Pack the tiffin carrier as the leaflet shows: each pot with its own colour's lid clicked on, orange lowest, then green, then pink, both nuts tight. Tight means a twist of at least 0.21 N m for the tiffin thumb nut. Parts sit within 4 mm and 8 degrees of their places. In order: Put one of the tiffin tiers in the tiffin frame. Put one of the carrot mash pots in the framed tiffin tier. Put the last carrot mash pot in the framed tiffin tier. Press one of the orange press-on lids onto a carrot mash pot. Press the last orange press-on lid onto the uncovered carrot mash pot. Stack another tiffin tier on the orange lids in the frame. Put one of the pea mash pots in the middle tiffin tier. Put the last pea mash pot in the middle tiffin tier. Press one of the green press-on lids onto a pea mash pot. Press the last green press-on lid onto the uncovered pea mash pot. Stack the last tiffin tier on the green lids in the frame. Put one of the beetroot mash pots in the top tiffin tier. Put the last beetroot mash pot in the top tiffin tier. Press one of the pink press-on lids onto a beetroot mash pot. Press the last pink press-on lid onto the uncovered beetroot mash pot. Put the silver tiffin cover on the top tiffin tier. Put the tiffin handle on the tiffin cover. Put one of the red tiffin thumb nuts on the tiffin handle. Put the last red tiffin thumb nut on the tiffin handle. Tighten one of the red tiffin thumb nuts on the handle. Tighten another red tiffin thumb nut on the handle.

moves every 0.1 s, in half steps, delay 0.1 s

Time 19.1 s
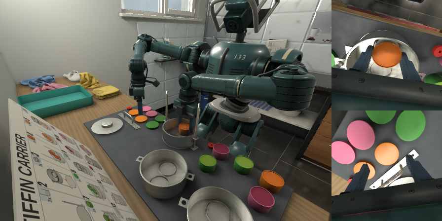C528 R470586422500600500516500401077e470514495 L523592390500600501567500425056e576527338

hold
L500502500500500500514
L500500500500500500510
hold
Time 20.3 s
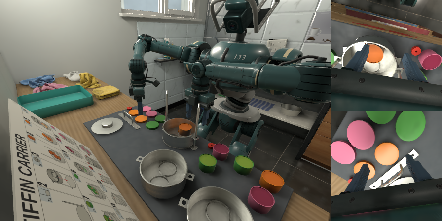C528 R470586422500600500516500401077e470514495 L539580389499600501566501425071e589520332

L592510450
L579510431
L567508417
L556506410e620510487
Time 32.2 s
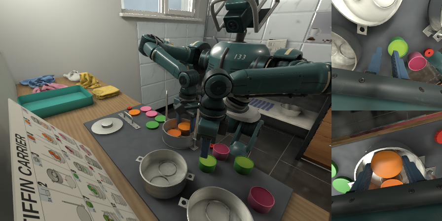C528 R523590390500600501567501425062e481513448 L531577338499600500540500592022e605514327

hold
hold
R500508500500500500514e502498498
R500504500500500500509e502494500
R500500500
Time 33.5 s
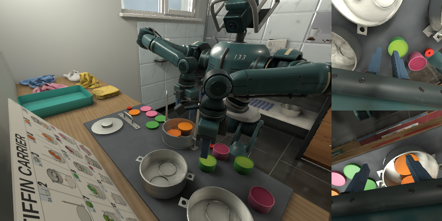C528 R521581409500600500554500416077e476505465 L531577338499600501540500592022e605514327

R435498577502524500500e474504607
R414500562502524500500e480512607
R404500546502522500500e488518597
R399500538500520500500e494520592
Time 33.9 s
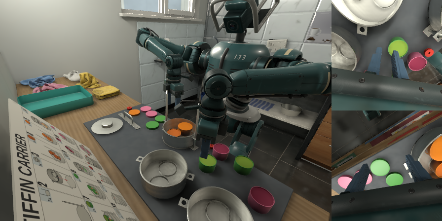C528 R505580423500600501539501408077e472507488 L531577338499600501540500592022e605514327

R399498534500520500500
R397498534502520502500
R399500534502520502500
R399500534500520502500
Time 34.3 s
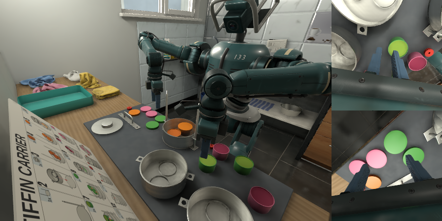C528 R484580430501600501526501403077e472512503 L531577338499600501540500592022e605514327

R397500534500520502500
R399502532500522500500e507508532
R405508532502522500500e505508522
R431524523500518502500
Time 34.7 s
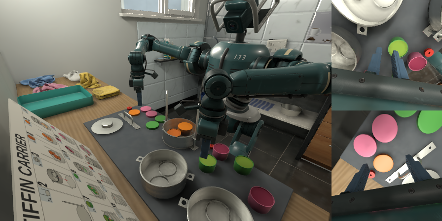C528 R463581438501600501510500401077e474515511 L531577338499600501540500592022e605514327

R463538514500514502500
R486530505
hold
hold
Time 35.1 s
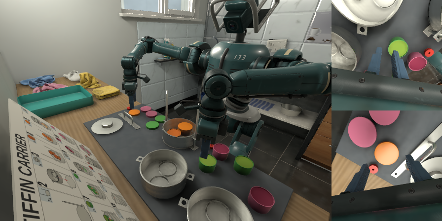C528 R458586440501600501504501400077e473517512 L531577338499600501540500592022e605514327

hold
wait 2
R500500498500502500500
hold
hold
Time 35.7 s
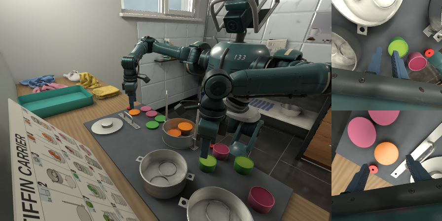C528 R458586439500600501503501400077e473517511 L531577338499600501540500592022e605514327

hold
R502516500
R502536500
R502550502
R500554502
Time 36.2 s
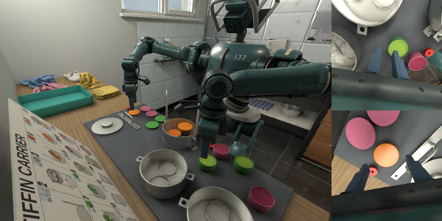C528 R458591439500600501503501400077e473519511 L531577338499600501540500592022e605514327

R500544502
R500530500500500500479
R500516500
R500508500
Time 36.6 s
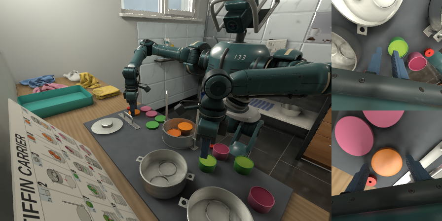C528 R458599440501600501503501400071e472522509 L531577338499600501540500592022e605514327

hold
hold
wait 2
R510474496500496500490e502486500
R526448491500492500500e504478502
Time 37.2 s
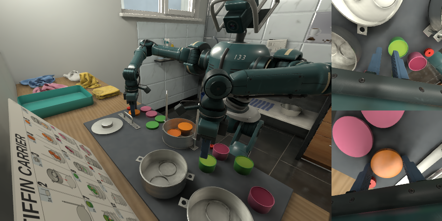C528 R458599440501600501503501400062e472521510 L531577338499600501540500592022e605514327

R557442480500488500500e504472498
R585456473500486500500
R599462466500486500500
R601462466500486500500
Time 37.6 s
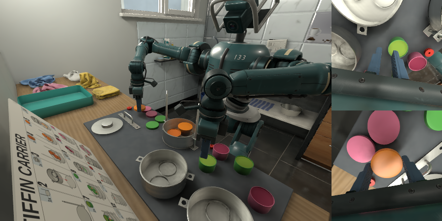C528 R472588435500600501512501401062e472516507 L531577338499600501540500592022e605514327

R601462466500486498500
R601464466500486498500e500464444
R601464466500486498500e503460436
R601464466500486500500e507460428
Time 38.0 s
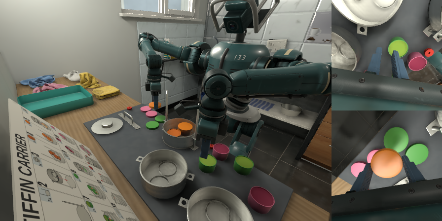C528 R493581427500600501522501402062e472508495 L531577338499600501540500592022e605514327

R603464464500486498500e511462423
R597460462500486498500e517460421
R584454449500484498500e523462417
R565446435500482500500e529464417
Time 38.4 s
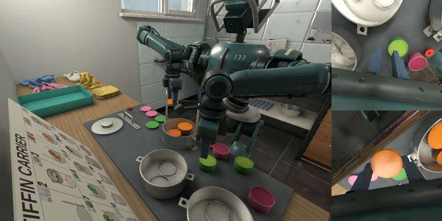C528 R514572419499600501532501405062e475500478 L531577338499600501540500592022e605514327

R533442421500482500500e527474429
R502438412498484498500e526482439
R480440409498486498500
R468448409500484500500
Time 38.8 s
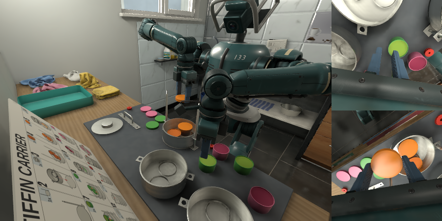C528 R519560402500600501544501410062e481495464 L531577338499600500540500592022e605514327

R462468405500480502500
R462496405498478502500
R471544429498478500500
R482586457498480500500e500544462
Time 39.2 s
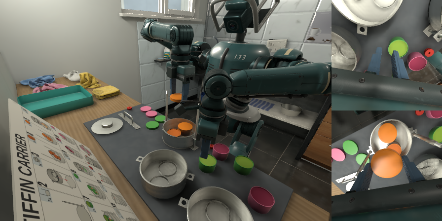C528 R512555383500600501556501417062e484500451 L531577338499600501540500592022e605514327

R491608480498482502500e493546476
R496606494498486502500e489548484
R500586500500490500500e490540490
R500560502
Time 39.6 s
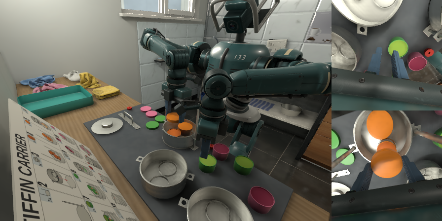C528 R510576379499600501566501425062e483510447 L531577338499600501540500592022e605514327

R500528502
R500510502
R500500500
R500500500
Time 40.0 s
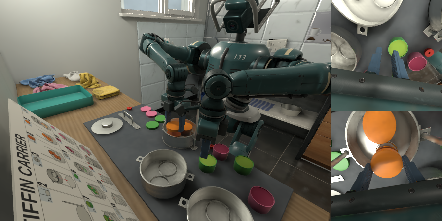C528 R510582379499600501567501425062e482511447 L531577338499600501540500592022e605514327

R500500500
R500510500
R502520502
R502526502
R500526500
